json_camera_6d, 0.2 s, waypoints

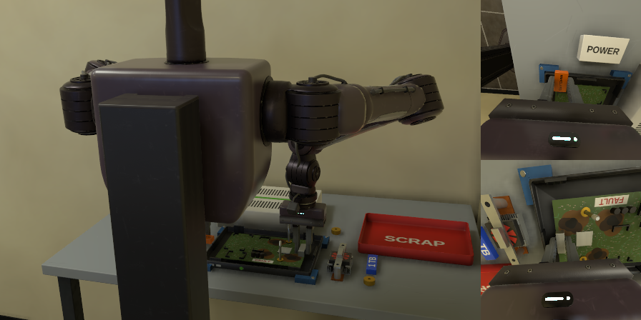R 160 226 1378, 3 95 30, -96 -6 29, 18. L -93 191 1375, 3 95 30, 29 -30 91, 25. Base. Camera 1503, -3 -95 -30
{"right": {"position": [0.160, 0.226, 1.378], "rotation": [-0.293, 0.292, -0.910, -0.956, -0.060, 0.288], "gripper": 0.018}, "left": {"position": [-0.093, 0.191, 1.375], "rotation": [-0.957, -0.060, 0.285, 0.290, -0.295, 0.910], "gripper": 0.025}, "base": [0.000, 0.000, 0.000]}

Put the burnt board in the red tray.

{"right": {"position": [0.160, 0.226, 1.378], "rotation": [-0.293, 0.293, -0.910, -0.956, -0.061, 0.288], "gripper": 0.009}, "left": {"position": [-0.141, 0.197, 1.385], "rotation": [-0.957, -0.063, 0.284, 0.290, -0.293, 0.911], "gripper": 0.016}, "base": [0.000, 0.000, 0.000]}
